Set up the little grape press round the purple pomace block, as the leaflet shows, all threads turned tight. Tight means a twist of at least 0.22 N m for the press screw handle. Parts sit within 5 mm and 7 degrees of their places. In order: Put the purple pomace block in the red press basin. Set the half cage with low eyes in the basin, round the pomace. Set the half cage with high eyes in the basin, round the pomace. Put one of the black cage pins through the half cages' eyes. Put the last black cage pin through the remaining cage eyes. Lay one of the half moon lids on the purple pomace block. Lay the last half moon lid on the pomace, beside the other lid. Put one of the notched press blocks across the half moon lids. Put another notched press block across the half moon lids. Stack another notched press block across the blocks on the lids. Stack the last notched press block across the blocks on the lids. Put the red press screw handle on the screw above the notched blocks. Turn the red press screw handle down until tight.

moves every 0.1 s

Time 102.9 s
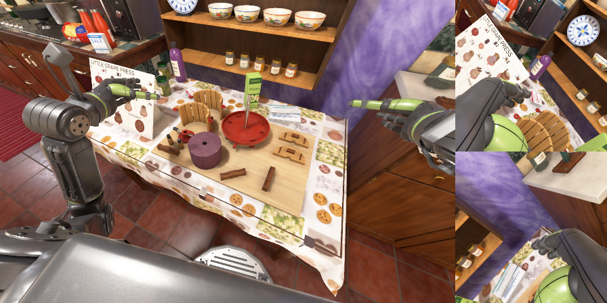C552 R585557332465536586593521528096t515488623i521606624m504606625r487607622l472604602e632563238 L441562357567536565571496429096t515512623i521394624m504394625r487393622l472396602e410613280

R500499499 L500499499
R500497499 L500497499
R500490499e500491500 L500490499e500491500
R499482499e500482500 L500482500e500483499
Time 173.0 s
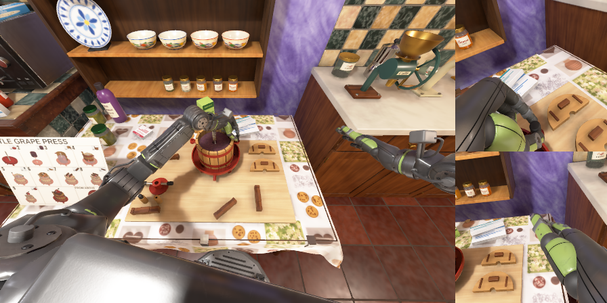C552 R582598324436574521531500595028t555604574i526641600m505654602r482645597l460623585e633556219 L510623369548587488469503405003t515466624i516440625m507455563r490457556l478459551e425605302

L499504499
L499505499
L499505499
L499504499
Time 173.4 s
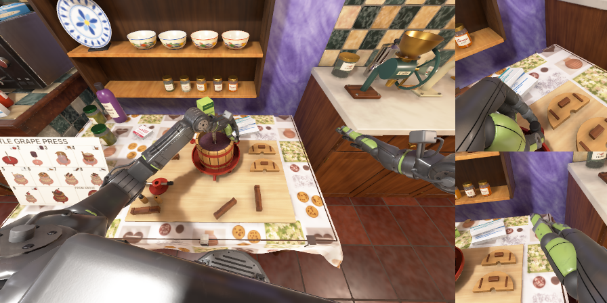C552 R582598324436574521531500595028t555604574i526641600m505654602r482645597l460623585e633556219 L510625369547587488469503405003t515466624i516440625m507455563r490457556l478459551e425606302

L499499499
hold
hold
hold
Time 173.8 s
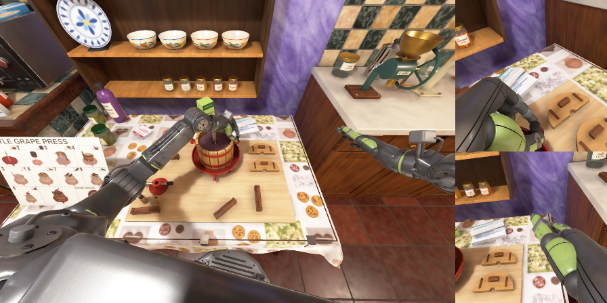C552 R582598324436574521531500595028t555604574i526641600m505654602r482645597l460623585e633556219 L510625369547587488469503405003t515466624i516440625m507455563r490457556l478459551e426605302

hold
hold
L499495500
L499490500
L499486499
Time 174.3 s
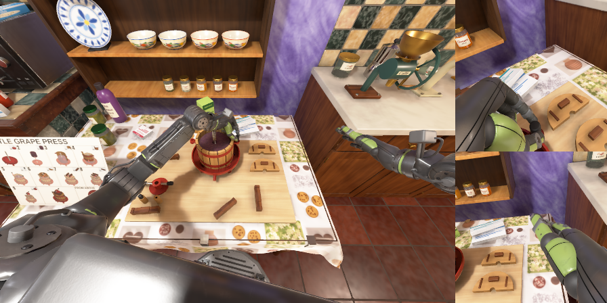C552 R582598324436574521531500595028t555604574i526641600m505654602r482645597l460623585e633556219 L510622369547587487469503405003t515466624i516440625m507455563r490457556l478459551e426605302

L498486499
L499486499
L499486499
L499487500
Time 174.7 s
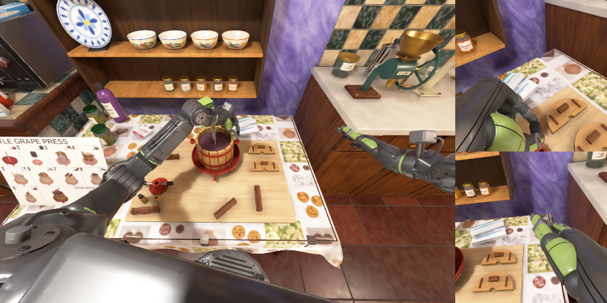C552 R582598324436574521531500595028t555604574i526641600m505654602r482645597l460623585e634556219 L510617369548587488470503405003t515466624i516440625m507455563r490457556l478459551e426603304

L499489500
L499493499
hold
hold
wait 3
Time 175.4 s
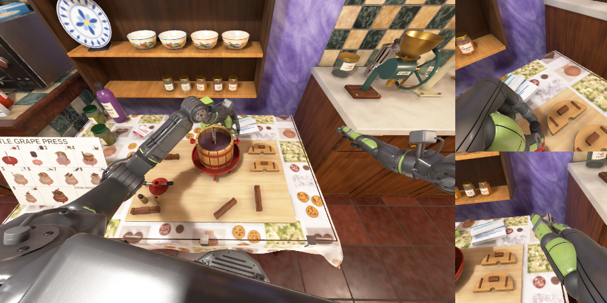C552 R582598324436574521531500595028t555604574i526641600m505654602r482645597l460623585e634556219 L510615369548587488469503405003t515466624i516440625m507455563r490457556l478459551e426602305

L499501499
L499503499
L499505499499500501500
L499505499
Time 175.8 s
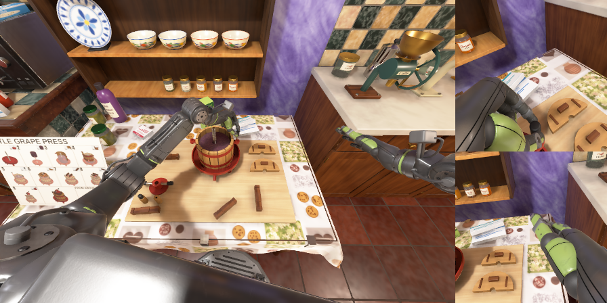C552 R582598324436574521531500595028t555604574i526641600m505654602r482645597l460623585e634556219 L510617369547587487470502405003t515466624i516440625m507455563r490457556l478459551e426603304

L499504499
L499504499
L499505499
L499505499
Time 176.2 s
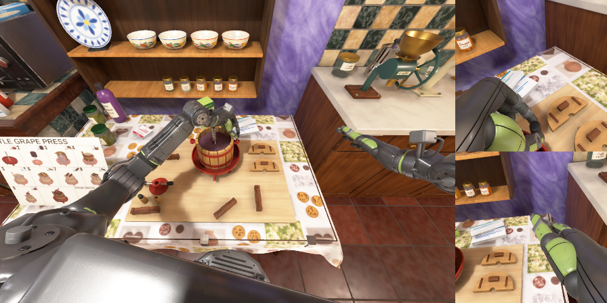C552 R582598324436574521531500595028t555604574i526641600m505654602r482645597l460623585e634556219 L510619369547587487469502405003t515466624i516440625m507455563r490457556l478459551e426603304

L498505499
L498505499
L498505499
L499504500
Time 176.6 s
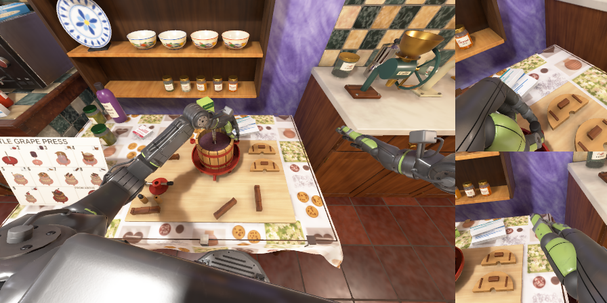C552 R582598324436574521531500595028t555604574i526641600m505654602r482645597l460623585e633556219 L510622369547587487469502405003t515466624i516440625m507455563r490457556l478459551e426604303

L499504500
L499505499
L499505499
L499504499
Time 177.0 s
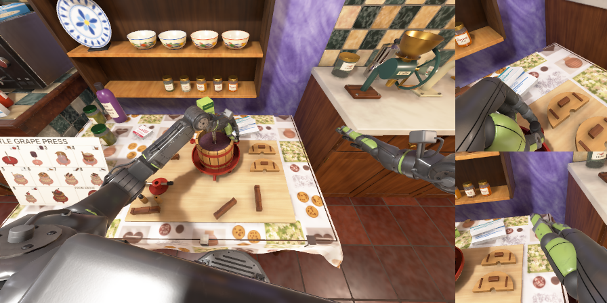C552 R582598324436574521531500595028t555604574i526641600m505654602r482645597l460623585e633556219 L510624369547587487469502405003t515466624i516440625m507455563r490457556l478459551e426605302

L499504499
L499504499
hold
L499499499
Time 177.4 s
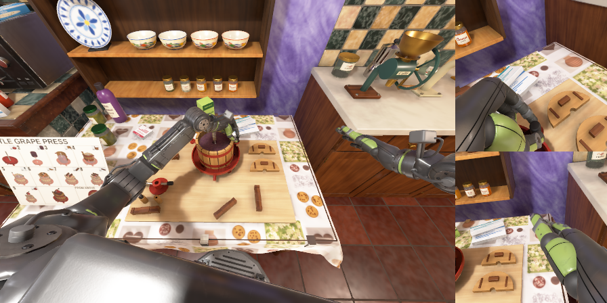C552 R582598324436574521531500595028t555604574i526641600m505654602r482645597l460623585e633556219 L510625369546588487469502405003t515466624i516440625m507455563r490457556l478459551e426605302

hold
hold
hold
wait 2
L498495500
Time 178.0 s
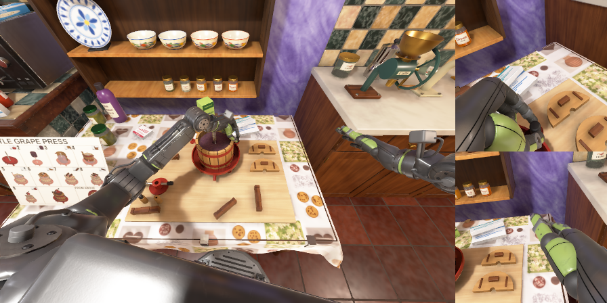C552 R582598324436574521531500595028t555604574i526641600m505654602r482645597l460623585e633556219 L510625369546588487469502405003t515466624i516440625m507455563r490457556l478459551e426605302

L498490500
L499486499
L499485499
L499485499
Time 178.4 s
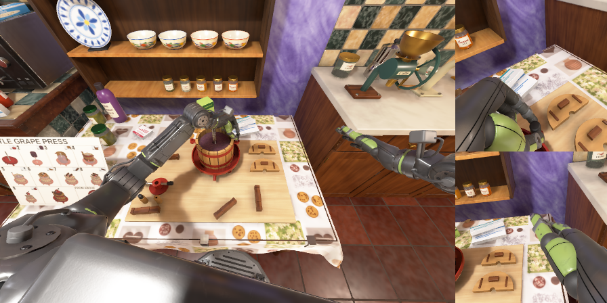C552 R582598324436574521531500595028t555604574i526641600m505654602r482645597l460623585e634556219 L510620369547587487469502405003t515466624i516440625m507455563r490457556l478459551e426604303

L499486499
L499487499
L499489500
L499493500
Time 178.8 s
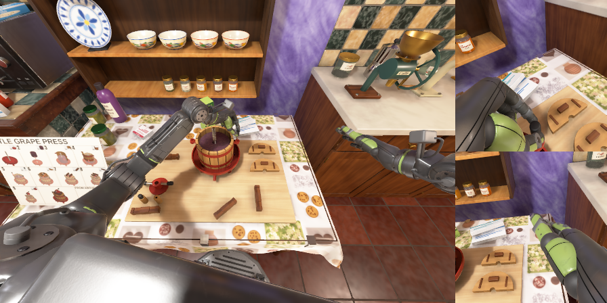C552 R582598324436574521531500595028t555604574i526641600m505654602r482645597l460623585e634556219 L510615369547587487470502405003t515466624i516440625m507455563r490457556l478459551e426602305

L499497499
hold
hold
hold
L499501499
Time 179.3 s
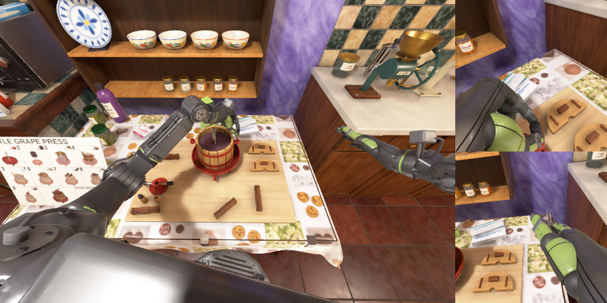C552 R582598324436574521531500595028t555604574i526641600m505654602r482645597l460623585e634556219 L510615369547587487469502405003t515466624i516440625m507455563r490457556l478459551e426602305

L499504499
L499505499
L499505499
L499505499
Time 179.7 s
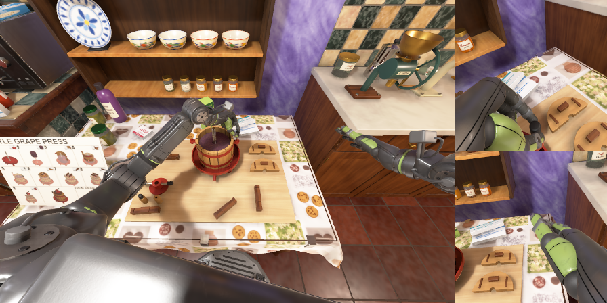C552 R582598324436574521531500595028t555604574i526641600m505654602r482645597l460623585e634556219 L510617369547587487469502405003t515466624i516440625m507455563r490457556l478459551e426603304

L499505500
L499504500
L498504499
L498505499
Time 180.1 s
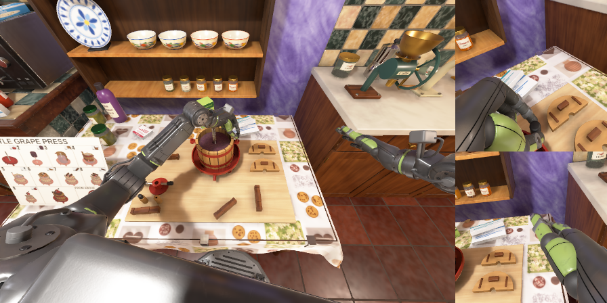C552 R582598324436574521531500595028t555604574i526641600m505654602r482645597l460623585e633556219 L510620369547587487469502405003t515466624i516440625m507455563r490457556l478459551e426604303

L499505499
L499505499
L499504500
L499504500
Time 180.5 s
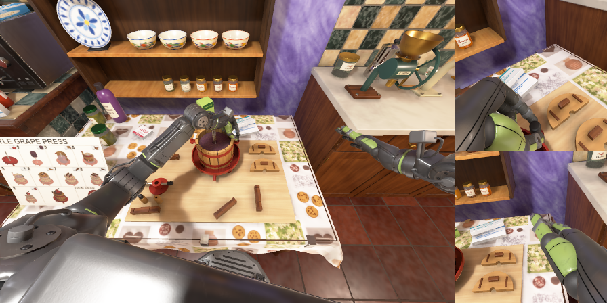C552 R582598324436574521531500595028t555604574i526641600m505654602r482645597l460623585e634556219 L510622369547587487469502405003t515466624i516440625m507455563r490457556l478459551e426605303

L499505499
L499505499
L499504499
L499504499
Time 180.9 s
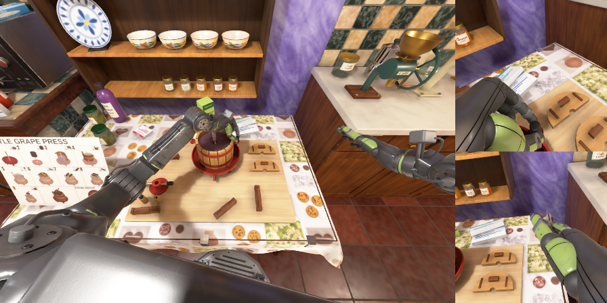C552 R582598324436574521531500595028t555604574i526641600m505654602r482645597l460623585e634556219 L510625369547587487469502405003t515466624i516440625m507455563r490457556l478459551e426606302

L498504499
hold
L499499500500500500500
hold
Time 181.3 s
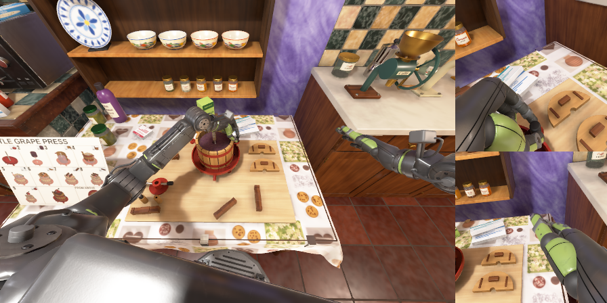C552 R582598324436574521531500595028t555604574i526641600m505654602r482645597l460623585e633556219 L510625369546588487469502405003t515466624i516440625m507455563r490457556l478459551e426605302

hold
hold
hold
hold
Lt502488496i502513495
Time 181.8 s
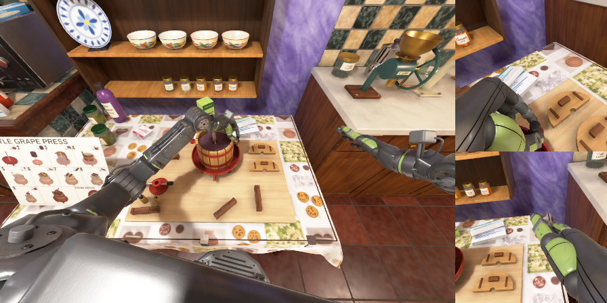C552 R582598324436574521531500595028t555604574i526641600m505654602r482645597l460623585e633556219 L510625369546588487469502405003t515466624i516440625m507455563r490457556l478459551e426605302

Lt501495498i501506498
Lt500501500i500499500
Lt500502500i500497500
Lt500504500i499495500
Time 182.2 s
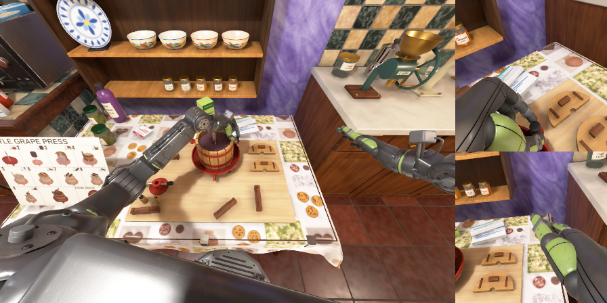C552 R582598324436574521531500595028t555604574i526641600m505654602r482645597l460623585e633556219 L510625369546588487469502405007t515468624i516438625m507455563r490457556l478459551e426605302

Lt500508500i499492500m500500502r500501502l500501502
Lm500501507r500502506l500502505
Li500497500m500501505r500501505l500501504
Lt500501500m500503505r500501503
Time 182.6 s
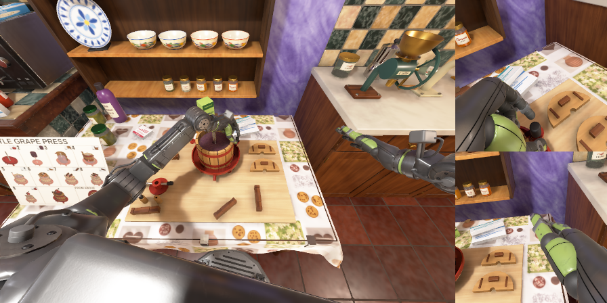C552 R582598324436574521531500595028t555604574i526641600m505654602r482645597l460623585e633556219 L510625369546588487469502405017t515475624i515431625m507456568r490459561l478460555e426605302

Lm500502504r500502503l501500502
Lr500502504
Lm500500502r500501503
Lm500499502r500500502l500500502
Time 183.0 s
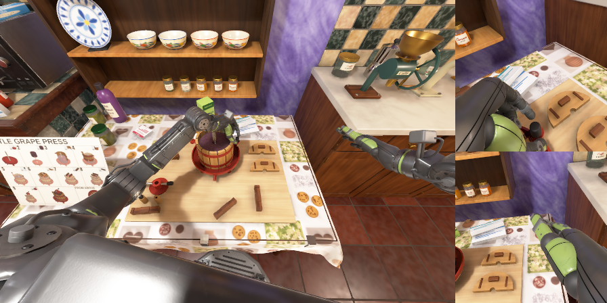C552 R582598324436574521531500595028t555604574i526641600m505654602r482645597l460623585e633556219 L510625369546588487469502405015t515475624i515431625m507458572r490461564l479460557e426605302

L499493499
L499484499r500499501l500500502
L498475499m500499501r500499501
L497469498m500499501
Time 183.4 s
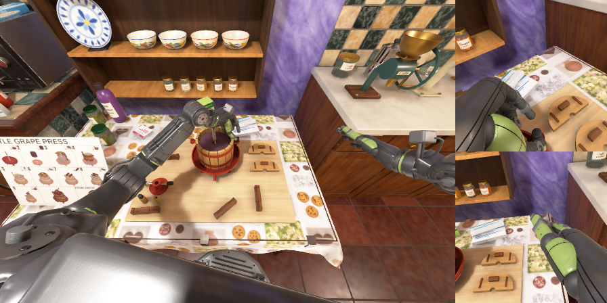C552 R582598324436574521531500595028t555604574i526641600m505654602r482645597l460623585e634556219 L510618369546588487469502405016t515475624i515431625m507457573r490460566l479460559e426604304

L490465494499499499500
L480462488498498499500
L467469482496496499500
L458481477495495498500
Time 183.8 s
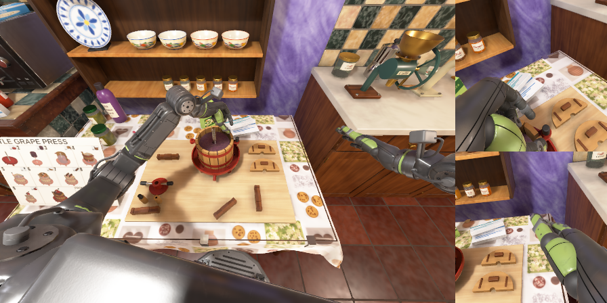C552 R582598324436574521531500595028t555604574i526641600m505654602r482645597l460623585e633556219 L500604363548586486474499403016t515475624i515431625m507457574r490460566l479460559e420600304

L453494475495495498500
L451502474496496499500
L451507475496496499500
L453510476496496499500
